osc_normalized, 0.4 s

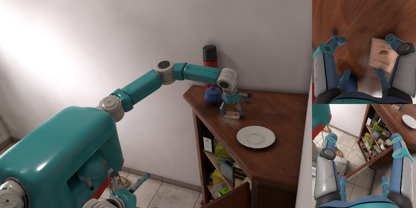R 368 -61 504, -12 81 -57, 92 -13 -38, 126, tips 0 -73 123, 72 0 123, 0 72 123, -72 0 123. L 488 640 410, 3 40 -91, 70 -66 -27, 104, tips 0 61 122, 56 0 123, 0 -56 123, -54 0 123. Camera 792 -509 1153, -47 73 -50, 87 46 -16

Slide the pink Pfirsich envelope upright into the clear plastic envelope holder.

[0.000, 0.000, 0.000, 0.000, 0.000, 0.000, -1.00, 0.000, 0.000, 0.000, 0.000, 0.000, 0.000, 0.000, 0.000, 0.000, 0.000, 0.000, 0.000, -0.246, -0.149, -0.027, -0.165, -0.015, 0.394, -0.62, 0.000, 0.000, 0.000, 0.008, 0.000, -0.001, 0.000, -0.008, -0.001, 0.000, 0.000, 0.000]
